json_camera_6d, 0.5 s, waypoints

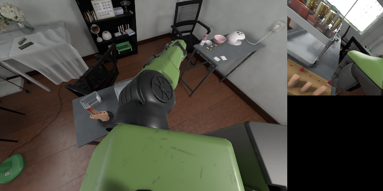R 113 -225 819, -14 45 88, -94 22 -26, 0, tips 15 41 124, 16 53 125, 7 44 63, -10 42 56. Base. Head -82 60. Camera 1488, 0 -49 -87
{"arm": {"position": [0.113, -0.225, 0.819], "rotation": [0.317, 0.863, -0.393, -0.938, 0.224, -0.265], "gripper": 0.000, "thumb": [0.015, 0.041, 0.124], "index": [0.016, 0.053, 0.125], "middle": [0.007, 0.044, 0.063], "ring": [-0.010, 0.042, 0.056]}, "base": [0.000, 0.000, 0.000], "head": [-1.427, 1.056]}

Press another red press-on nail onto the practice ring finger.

{"arm": {"position": [0.114, -0.222, 0.825], "rotation": [0.314, 0.865, -0.391, -0.940, 0.224, -0.258], "gripper": 0.000, "thumb": [0.016, 0.053, 0.119], "index": [0.018, 0.041, 0.120], "middle": [0.007, 0.044, 0.063], "ring": [-0.010, 0.042, 0.057]}, "base": [0.000, 0.000, 0.000], "head": [-1.424, 1.055]}
